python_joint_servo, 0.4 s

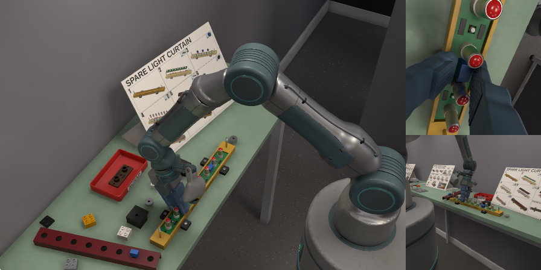R joints -8 47 99 5 52 -80, 515 88 36, -31 2 -95, -95 8 31, 20. Torso joints 245. Base. Camera 75 899 1276, 30 -64 -71, -91 -42 0
arm.servo_j([-0.148, 0.813, 1.731, 0.080, 0.908, -1.403])
arm.gripper.move(0.020)
torso.move(0.245)
base.move(0.000, 0.000, 0.000)

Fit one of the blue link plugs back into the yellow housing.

arm.servo_j([-0.147, 0.786, 1.735, 0.077, 0.927, -1.400])
arm.gripper.move(0.021)
